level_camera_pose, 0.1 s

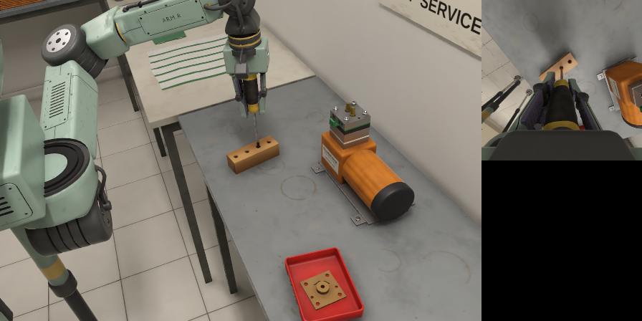R -30 515 791, 2 100 0, 99 -2 -15, 24. Base. Camera 665, -7 64 76, 99 11 0
R493629448502600500599498485024 B500500500

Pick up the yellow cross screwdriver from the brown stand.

R495620447500600500600500491000
